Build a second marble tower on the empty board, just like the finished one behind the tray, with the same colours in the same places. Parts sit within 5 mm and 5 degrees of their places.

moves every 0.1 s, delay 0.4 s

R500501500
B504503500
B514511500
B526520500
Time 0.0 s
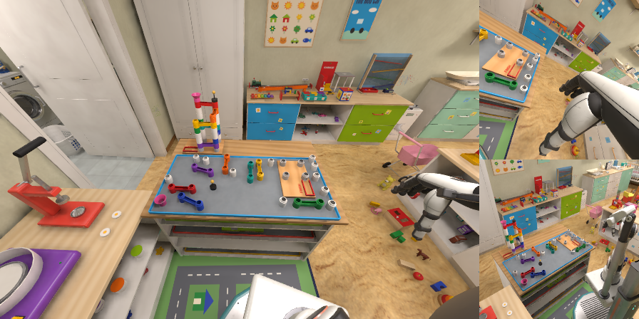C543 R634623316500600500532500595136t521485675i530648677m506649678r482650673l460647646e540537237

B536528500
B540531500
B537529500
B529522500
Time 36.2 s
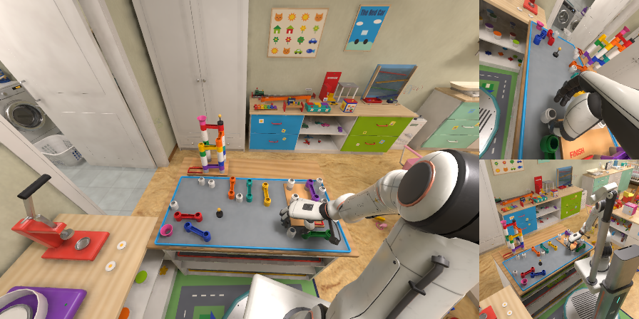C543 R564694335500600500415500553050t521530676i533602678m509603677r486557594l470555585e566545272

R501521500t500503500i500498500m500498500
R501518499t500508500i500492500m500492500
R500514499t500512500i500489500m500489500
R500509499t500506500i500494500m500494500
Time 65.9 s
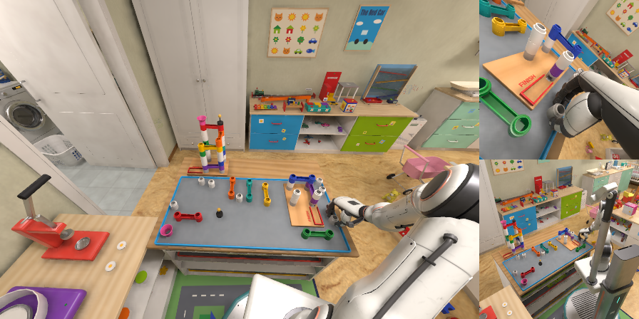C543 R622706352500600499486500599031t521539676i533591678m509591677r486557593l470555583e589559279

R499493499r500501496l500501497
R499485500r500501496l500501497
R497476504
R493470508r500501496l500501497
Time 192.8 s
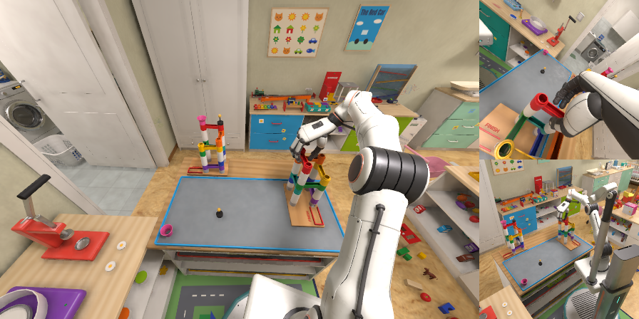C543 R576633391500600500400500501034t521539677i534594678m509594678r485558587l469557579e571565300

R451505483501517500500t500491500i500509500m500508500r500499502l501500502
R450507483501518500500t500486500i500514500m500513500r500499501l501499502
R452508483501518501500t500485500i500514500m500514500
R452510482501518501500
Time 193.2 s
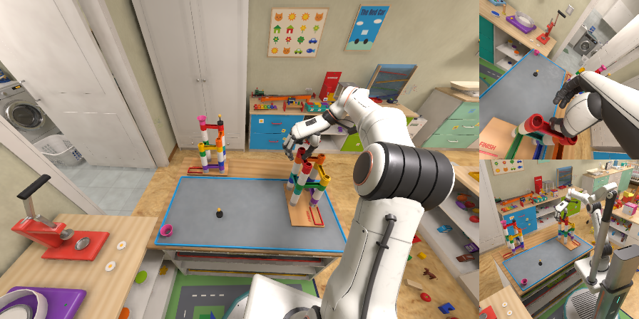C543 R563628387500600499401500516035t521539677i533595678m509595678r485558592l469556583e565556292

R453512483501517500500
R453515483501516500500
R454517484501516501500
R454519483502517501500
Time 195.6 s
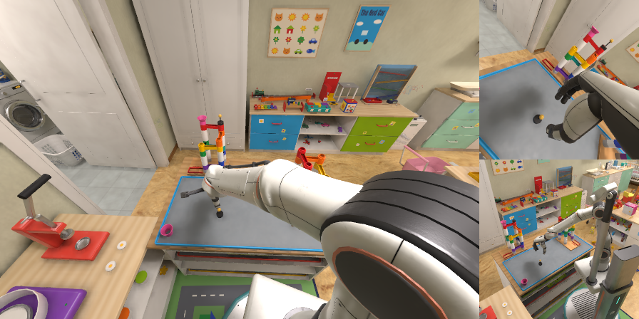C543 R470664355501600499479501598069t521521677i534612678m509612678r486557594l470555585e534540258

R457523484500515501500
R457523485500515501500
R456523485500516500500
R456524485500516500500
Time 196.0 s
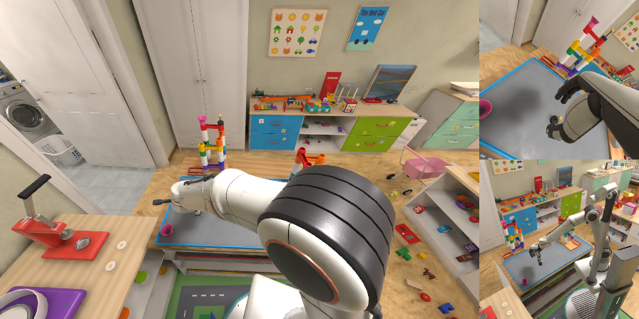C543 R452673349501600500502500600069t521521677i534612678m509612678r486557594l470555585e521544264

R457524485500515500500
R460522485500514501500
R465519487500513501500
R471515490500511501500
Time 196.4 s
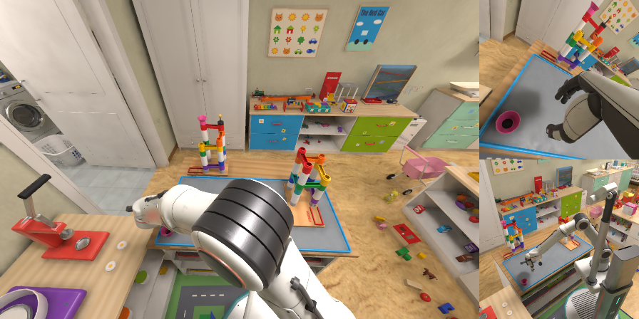C543 R433683343501600500527500596069t521521677i534612678m509612678r486557594l470555585e502555268

R478512493500507501500
R487508495500504501500
R495504498
hold
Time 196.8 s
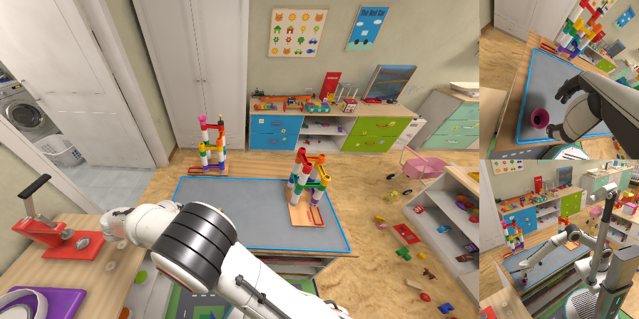C543 R416692337501600500548499588069t521521677i534612678m509612678r486557594l470555585e485570270

hold
R501500500
R501503500
R501510500
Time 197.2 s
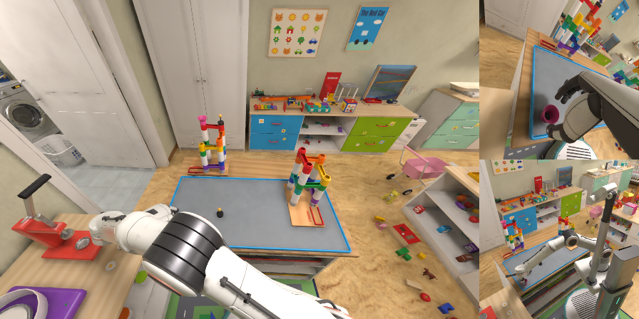C543 R410695335500600500553499585069t521521677i534612678m509612678r486557594l470555585e479578270

R501517501
R501522501
R501523500
R501520499
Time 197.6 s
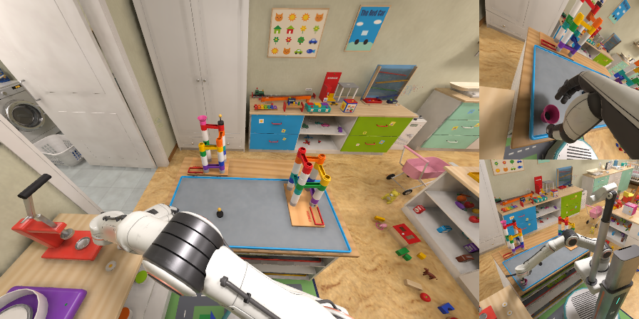C543 R410695335500600500552500585069t521521677i534612678m509612678r486557594l470555585e479578270

R501514500t500506500i500497500m500496500
R501508500t500511500i500491500m500490500
R501504500t500513500i500489500m500488500
Rt500511500i500489500m500488500
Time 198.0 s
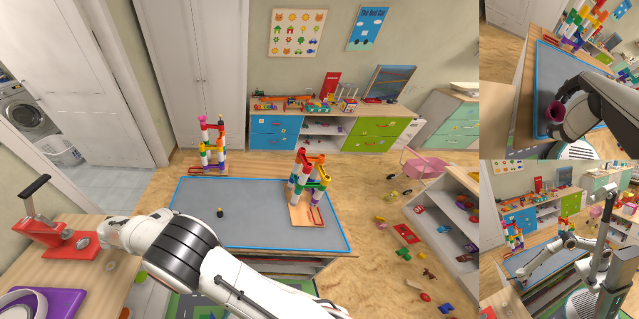C543 R410705336500600500552500585069t521521677i534612678m509612678r486557594l470555585e476583271

Rt500510500i500489500m500487500
Rt500509500i500489500m500494500
Rt500503500i500496500m500494500
Rt500498500i500496501m500499500
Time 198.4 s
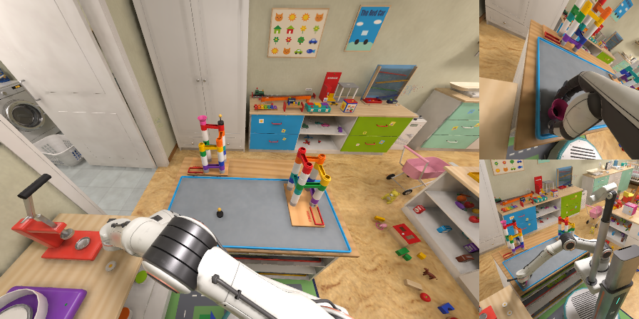C543 R410708336500600500552500585048t521532677i534602678m509601678r486557594l470555585e475585272

Rt501502499i500500499m500496499l500500499
Rt501508498i499497499m500496498r500501496l500501497
Ri500499499r500500496l501501496
Ri500498500r500500496
Rm500496499r500500496l501501496
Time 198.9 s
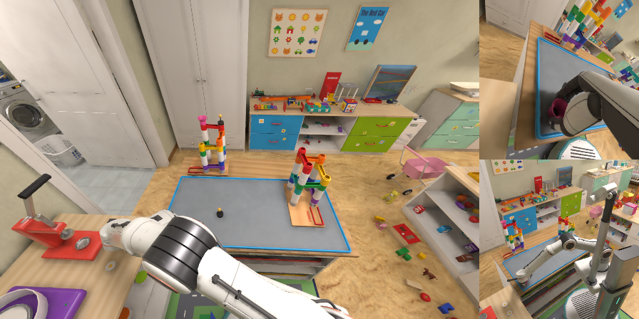C543 R410708336500600500552500585033t521538677i534593678m509592679r486557594l470555585e475585272

Rt500507498i499496499r500500496
Rt500507499m500495499r500501496l501501497
Rr500501496l500501497
hold
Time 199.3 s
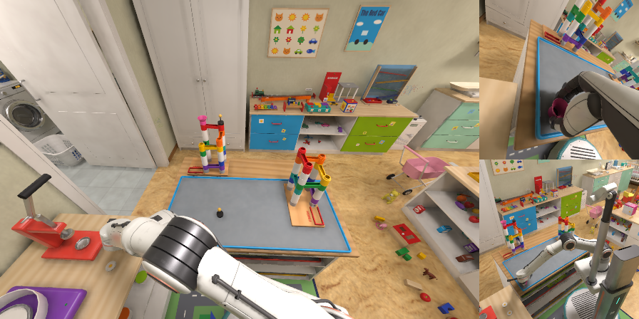C543 R410708336500600500552500585030t522540676i534592678m509592678r486557590l470556581e475585272

R501498500r500501496l500501497
R501491500
R504482501r500501497l500501497
R511474502
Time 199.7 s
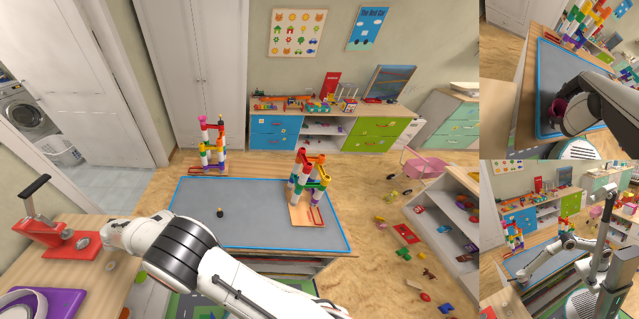C543 R410708336500600500552500585030t521540676i533592678m509591678r486558585l470558577e475585272

R521470504499501500500r499502498
R531470508t500509498m499495498
R540472510500500499500t500510497i500496499m499494497r499502499
R544476510t500511497i500495499
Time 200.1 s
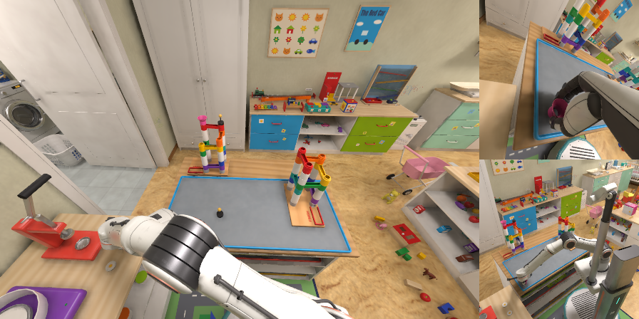C543 R411704336500600500552500585030t521540676i533592678m509591678r486558581l469559574e477582271

R545478510m500493498
R547478511i499495499
R547479512
R546479511m500493497
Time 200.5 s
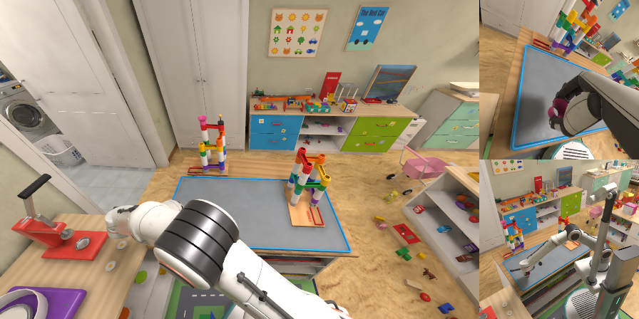C543 R424691339500600500553500585029t521541676i533592678m509591678r485560580l469559572e487568271

R546479511
R546478511
R547479511
R547479511
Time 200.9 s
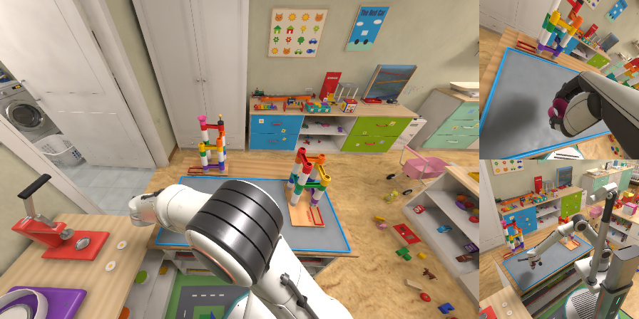C543 R443681344499600500553500585029t521541676i534591678m509591678r485561580l469559572e501556270

R546479511
R545478511
R546479510
R546479510
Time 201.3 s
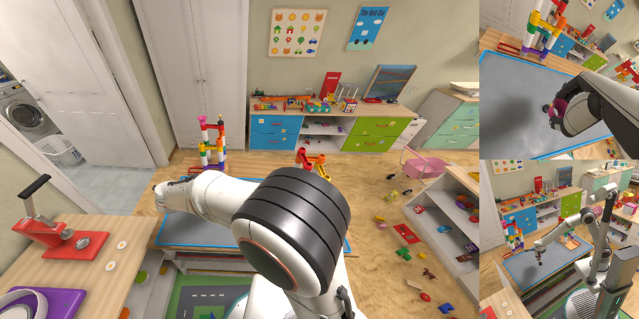C543 R464671349500600500553501585029t521541676i534591678m509591678r485561580l469559572e516547266

R546479511
R546478511
R546479510
R547478511
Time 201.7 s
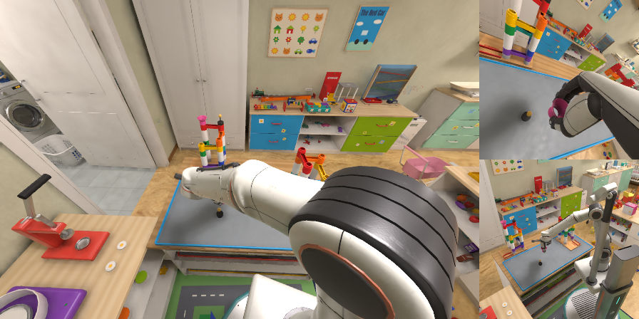C543 R484661354499600499552501585029t521541676i534591678m509591678r485561580l469559572e529541260

R547479511
R547478511
R546479510
R546478510
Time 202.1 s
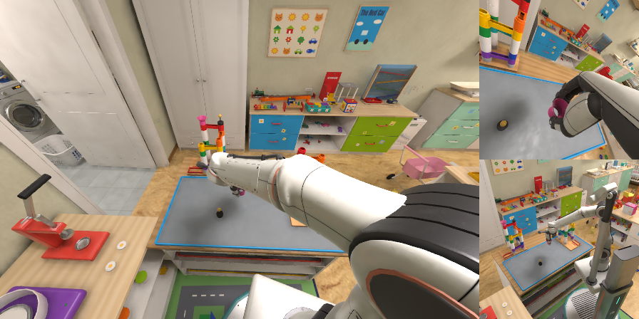C543 R503652359500600500552501585029t521541676i534591678m509591678r485561580l469559572e539538252

R546478510
R546479511
R546479511
R546479510
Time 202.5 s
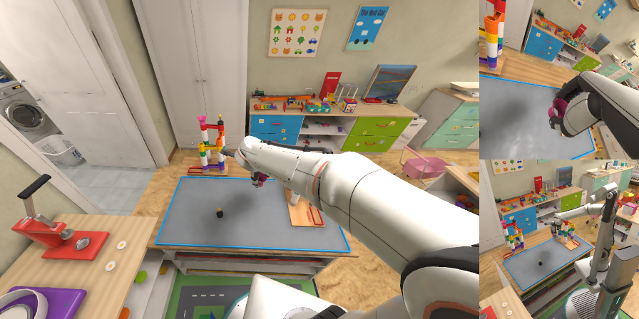C543 R524642364499600499553501585029t521541676i534591678m509591678r485561580l469559572e545537245

R547479510
R547479510
R545479510
R539482509
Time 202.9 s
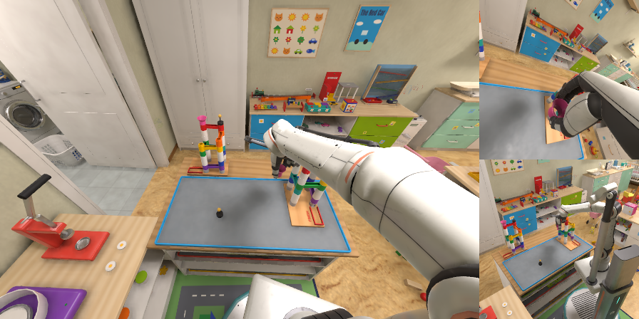C543 R544633369499600499552501585029t521541676i534591678m509591678r485561580l469559572e546537242

R531486507
R522490504
R516493503
hold
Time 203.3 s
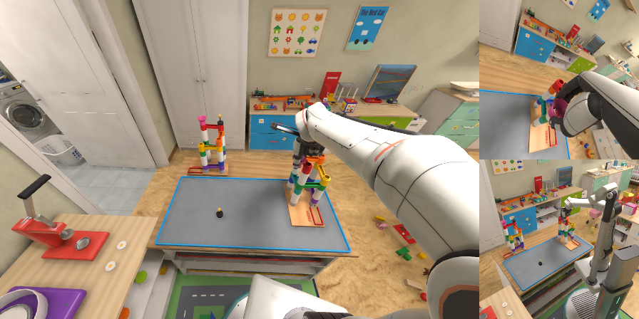C543 R564623374499600500553501585029t521541676i534591678m509591678r485561580l469559572e547537243

Rt499510498i500496499
Rt499507499i500498499m500495498
R500500499
hold
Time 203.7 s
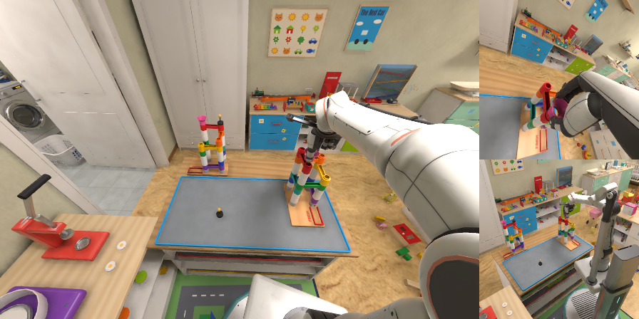C543 R575618377500600500553500585029t521541676i534591678m509591678r485561580l469559572e547537246

hold
R500501498
hold
hold
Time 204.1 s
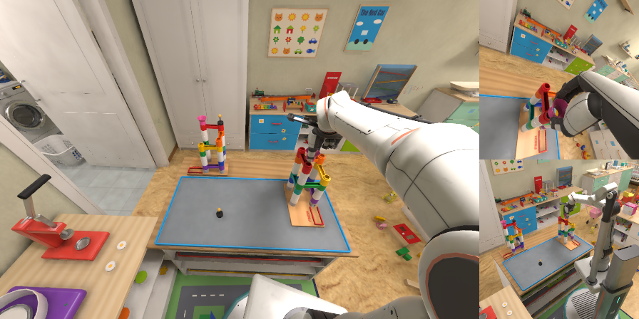C543 R575618377500600500553500585030t521540676i534591677m509591678r485561580l469559572e547537246

R501505499
R502511499
R502515499
R501516498
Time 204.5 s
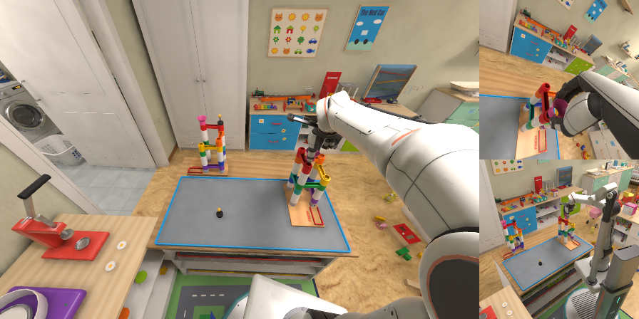C543 R575618377500600500553500585030t521540676i534592677m509591678r485561580l469559572e547537246

R500512498501500500500
R500508499
R500505499
R501505499
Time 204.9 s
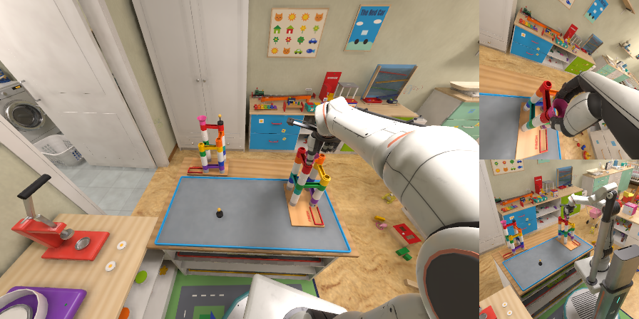C543 R575622377500600500553500585030t521540676i534592677m509591678r485561580l469559572e547537246

R501505499
R500505499
R500504499
R500503499
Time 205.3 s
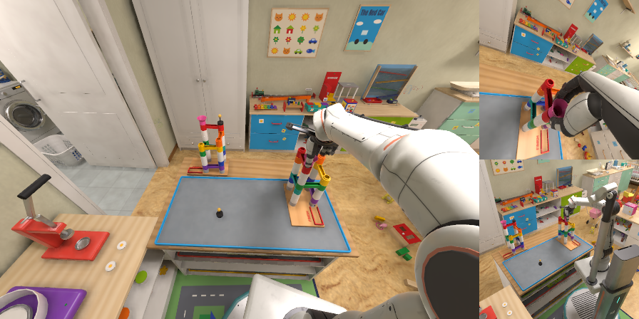C543 R575626377500600501553499585030t521540676i534592677m509591678r485561580l469559572e548537247

hold
hold
R501501499t500504499i500499500m500497499
R501500499t500499500i500500501m500499500
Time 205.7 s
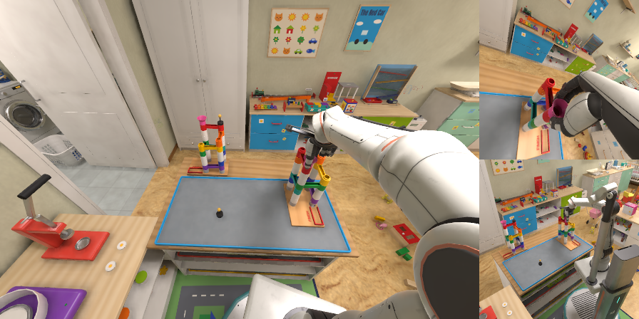C543 R575627377500600501553499585030t520540676i534591677m509591678r485561580l469559572e548537247

Ri500501500m500501500
Rt500498500i500502500m500502500
Rt500498500i500503499m500503500
Rt500497500i500503500m500503500
Rt500492500i500509500m500509500r500500504l501498503
Rt501488500i500514501m500514500r500498505l501496505
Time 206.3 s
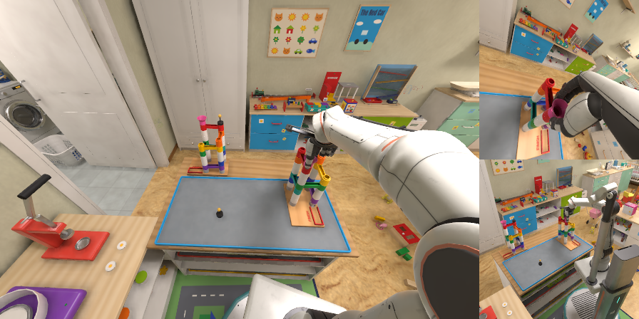C543 R575627377500600501553499585032t521539677i534592678m509592678r485561580l469559572e548537247

Rt501485500i500517501m500517500r500497510l501497508
Ri500511500l501499504
Rr500500505l501500503
Rr500500503l501500502
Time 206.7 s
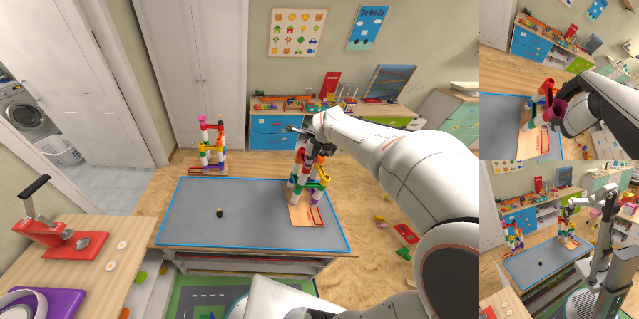C543 R575627377500600501553499585040t520535677i534597678m509596678r485560580l469559573e548537247

Rr500500503l501500505
Rr500500503l500500503
R500499499r500499502l500500503
R500497499
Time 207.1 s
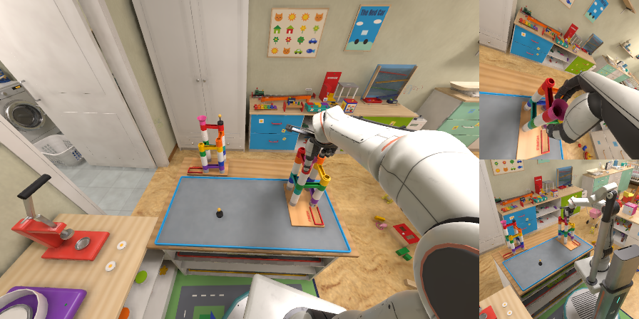C543 R575627377500600501553499585071t521521677i534612678m509613678r486558590l469556580e548537247

R500492499l501500501
R499487499t500503500i500497500m500497500
R494479499t500505500i500495500m500495500
R485475500t500505500m500495500
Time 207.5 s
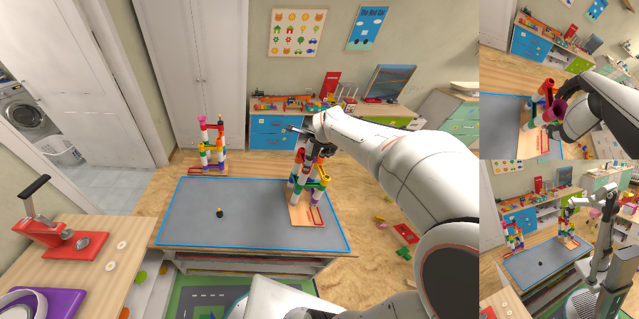C543 R575627377500600501553499585072t521520677i534613678m509613678r486558593l469556584e548537247

R470483502t500504500i500495500m500495500
R458497504499500500500t500504500i500495500m500495500
R453510505t500504500m500495500
R454518505t500504500m500497500
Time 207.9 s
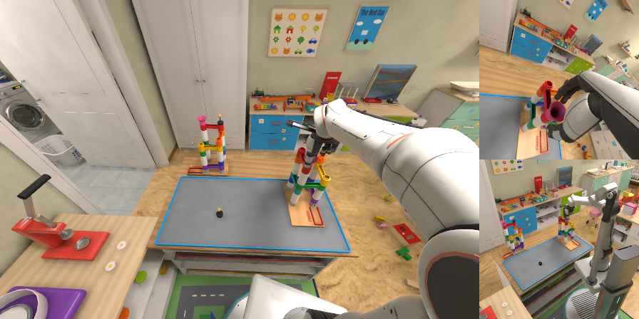C543 R574621377500600501553499585067t521522677i534610678m509611678r486557594l470555585e547537245

R455523503t500502500l500500499
R456525502500499501500t500506499i499496500m500497499r500501497l500500497
R458526501t500501500i499500500m500499500r500501500l501500500
R459527500m500501500r500500501l501500501
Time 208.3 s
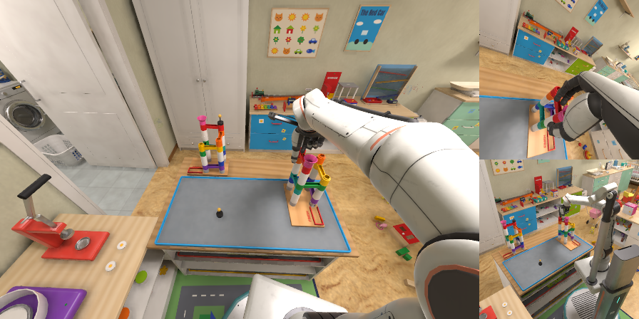C543 R558618379501600500553499585056t521527677i534604678m509604678r486557594l470555585e547537246

R460529498i500502500
R462530495m500501500
R463532493
R463533492
